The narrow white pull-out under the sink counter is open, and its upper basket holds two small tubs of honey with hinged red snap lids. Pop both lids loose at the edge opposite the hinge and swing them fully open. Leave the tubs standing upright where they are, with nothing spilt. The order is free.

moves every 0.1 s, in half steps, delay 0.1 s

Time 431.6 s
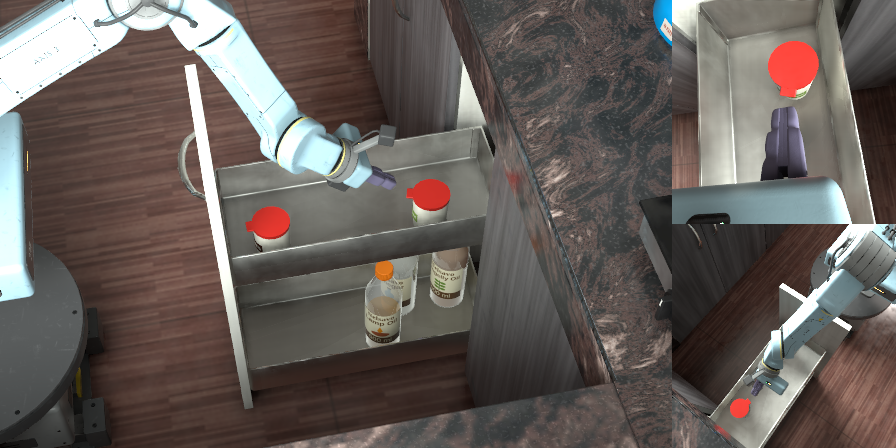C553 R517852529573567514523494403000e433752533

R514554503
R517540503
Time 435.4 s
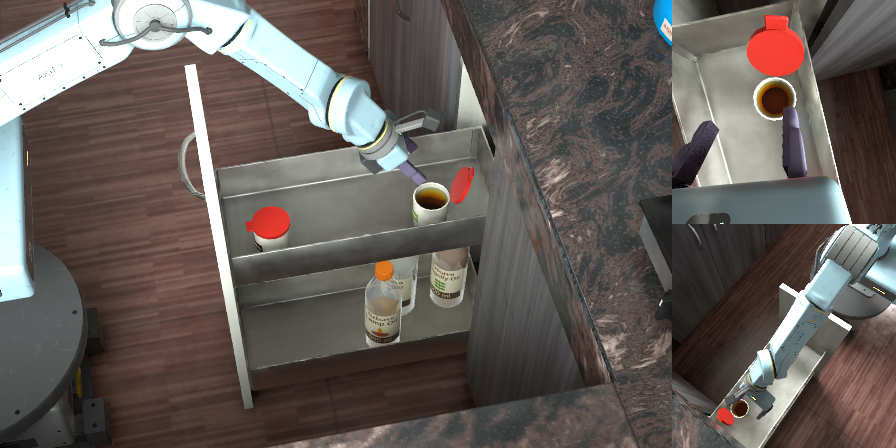C553 R525845526558581487511477403072e435748525

R437480491479514528500e485468492
R435480489479514525500e487472495
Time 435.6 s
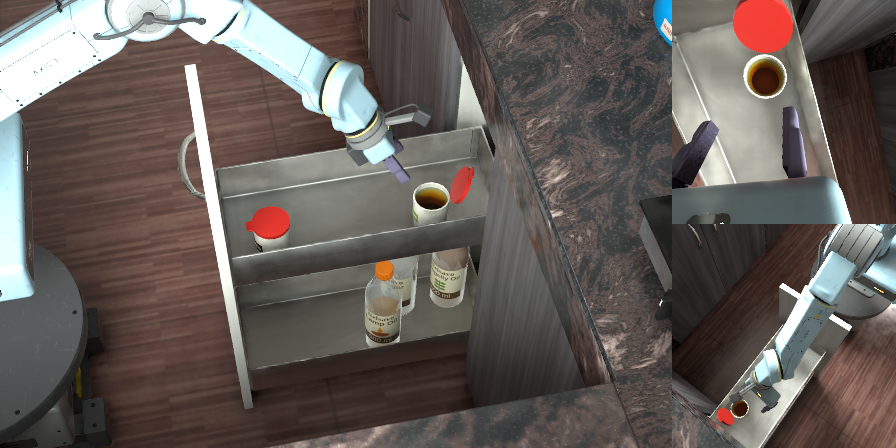C553 R517843525546585476508469405072e433745524

R435478487478514523500e487474498
R433480486478514526500e489478494
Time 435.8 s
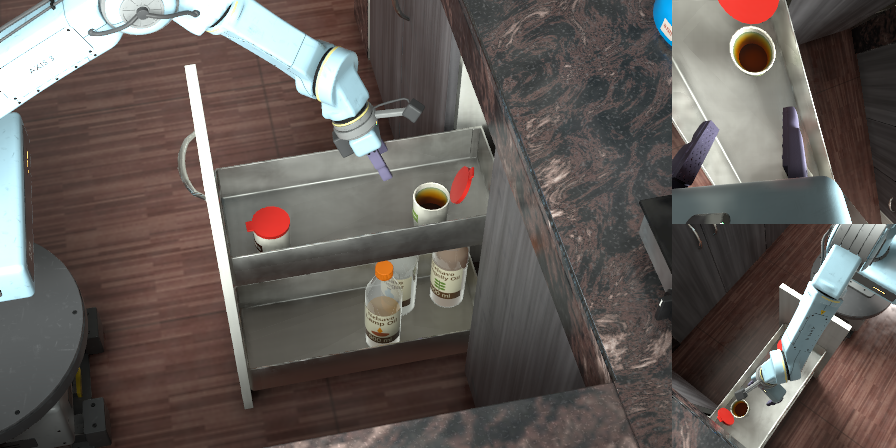C553 R511841524540587469506464407072e431741524

R431480485478514526500e490482493
R430480484477514525500e492484491
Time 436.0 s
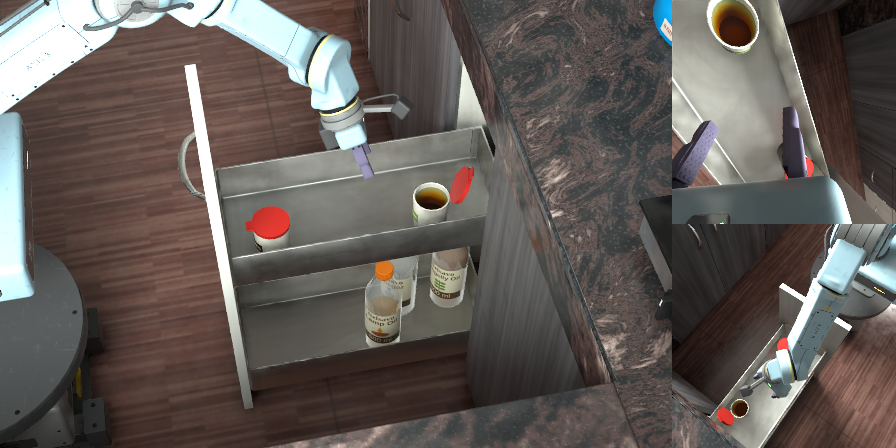C553 R504838522529587460505457410072e430739524

R430482484477514525500e492486500
R426486479477514525500
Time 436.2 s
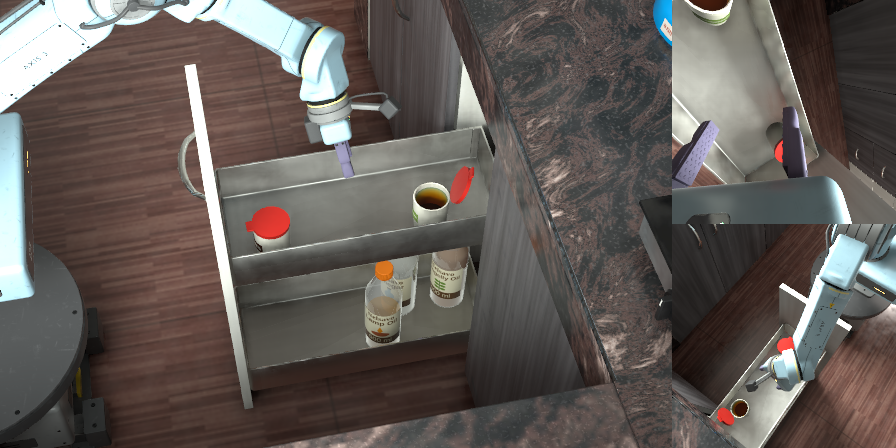C553 R494836520517585450505448415072e429737523

R423492479477514525500
R419498472477514525500
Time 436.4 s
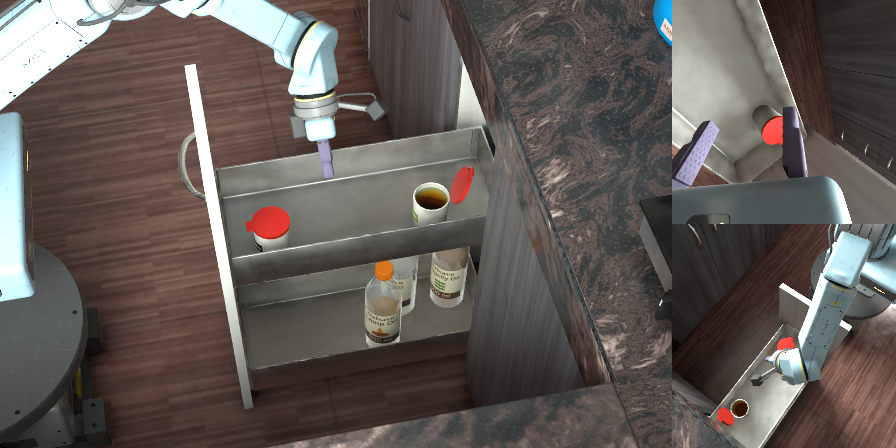C553 R486835518506581442506442419072e427736525

R416506469475512523500
R416516466477510522500
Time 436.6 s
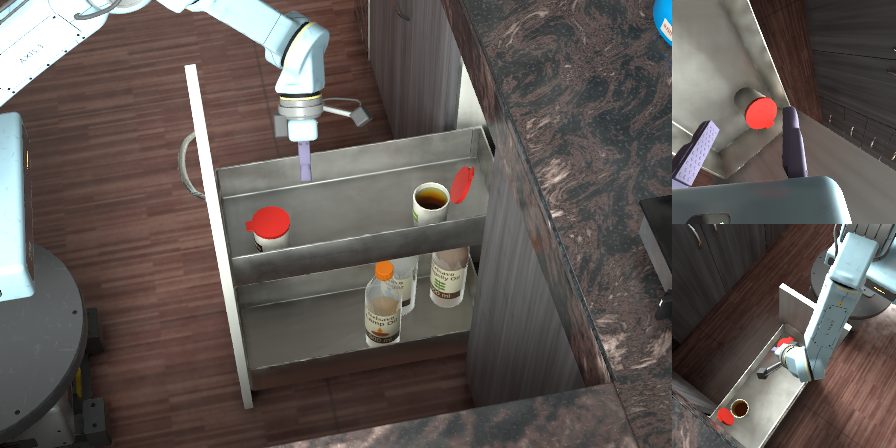C553 R476835515497576435508435424072e426736527

R421524465478510520500
R435526468482508516500
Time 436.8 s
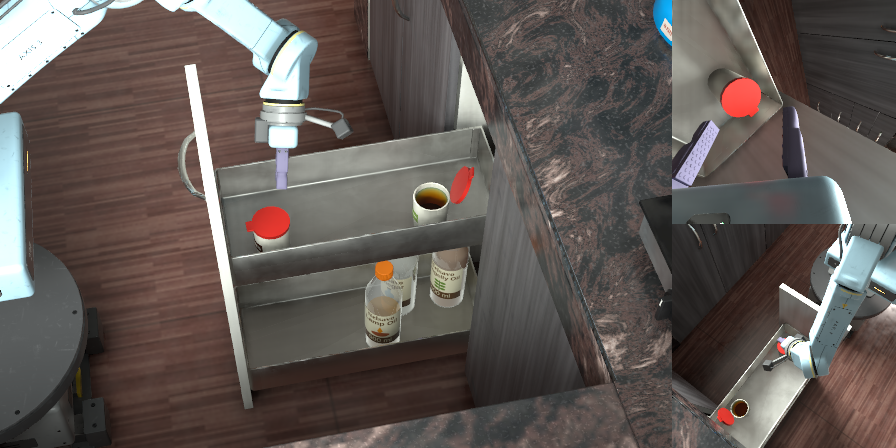C553 R470837512491571430510431428072e426737529

R453524476487504512500
R474518486493502507500
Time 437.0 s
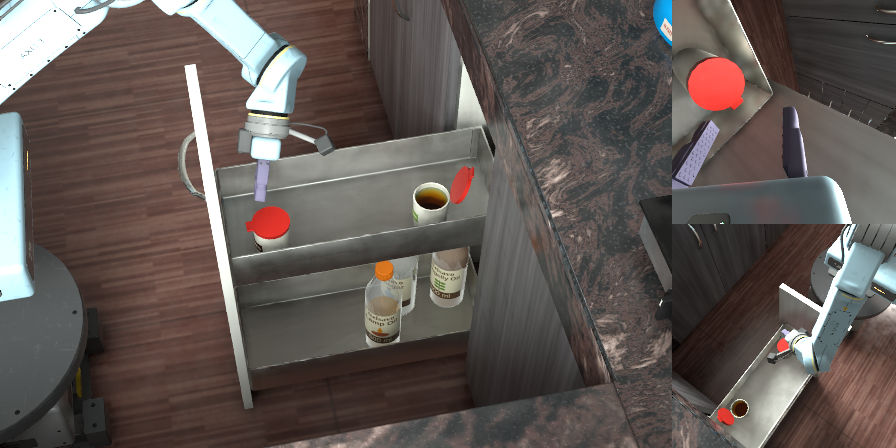C553 R463839509485566426513428432072e427738531

hold
hold
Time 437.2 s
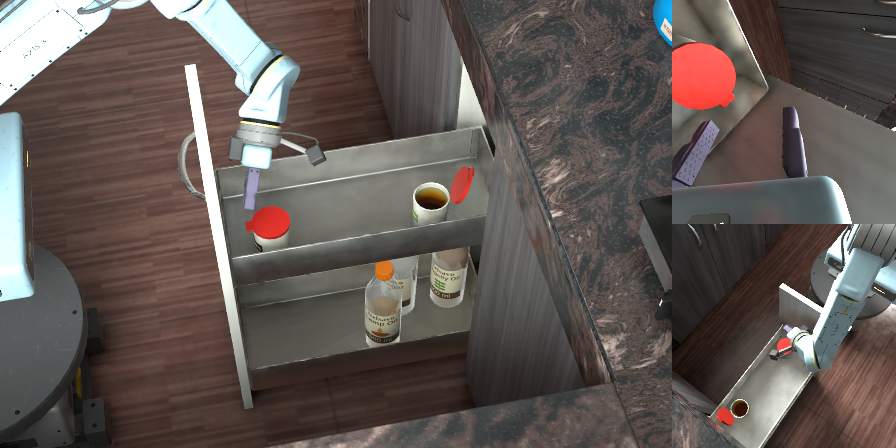C553 R461841508484564425514426434072e427739531

R500502497
R497512491
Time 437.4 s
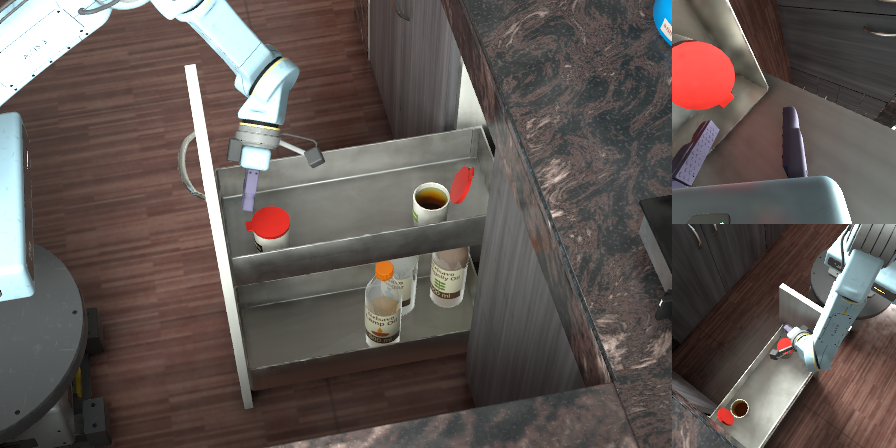C553 R461841508484564425514426434072e427739531

R495522483
R496528479
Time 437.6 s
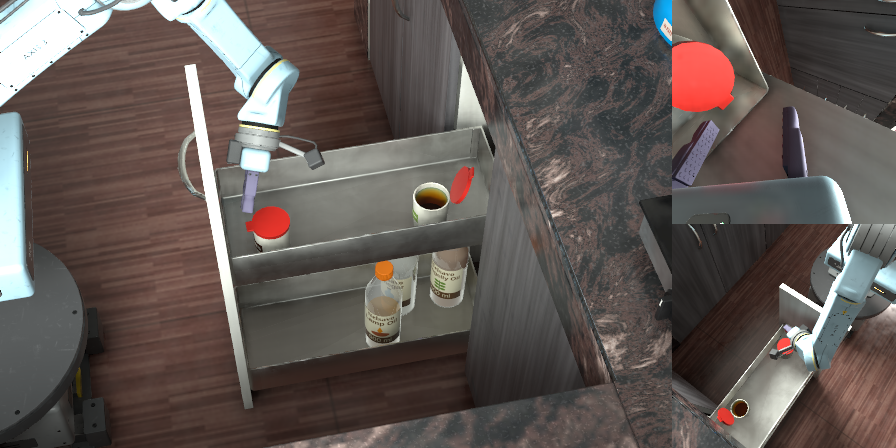C553 R460843506484564425514426434072e428740531

R496530479
R499524482
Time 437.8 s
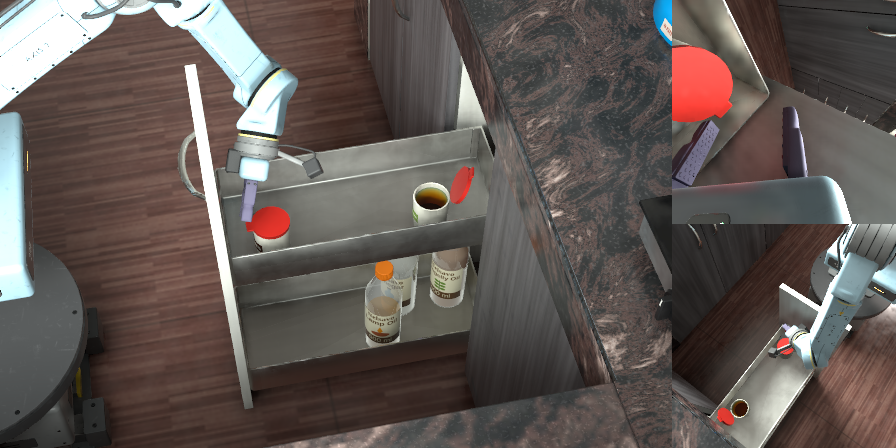C553 R460846504483564425514426434072e430742530

R499518484
R499508487
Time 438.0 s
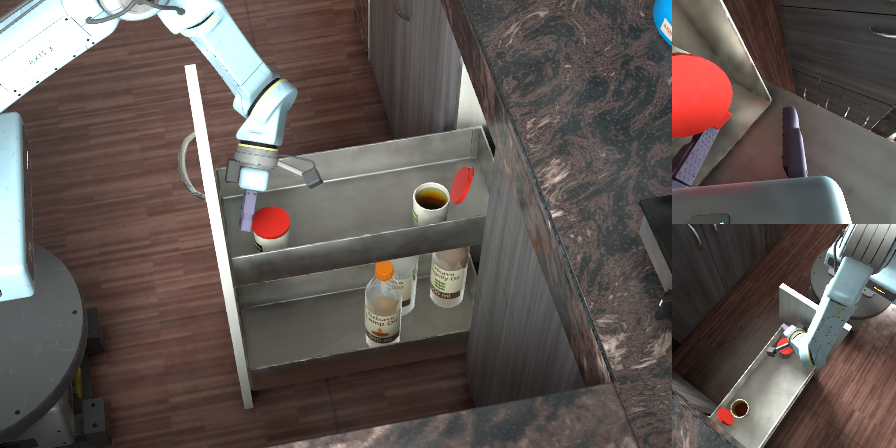C553 R460849501484564425514426434072e431744530

R497500491
R499490496
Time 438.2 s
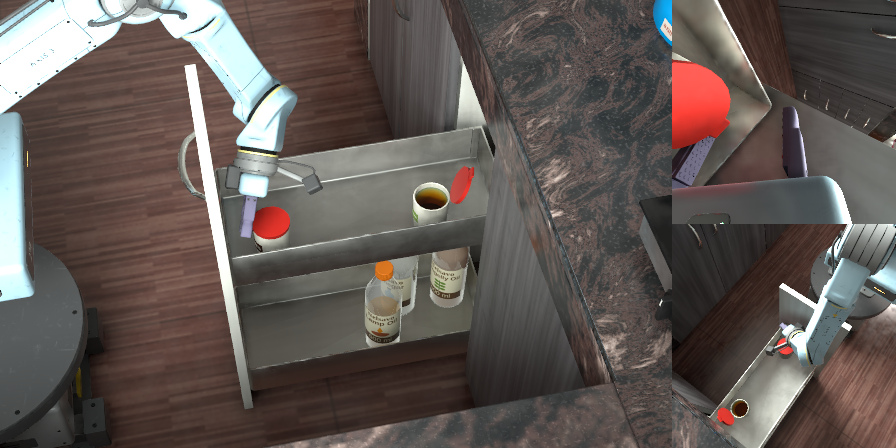C553 R460849500483564425514426434072e431743529

R501482499
R500474500
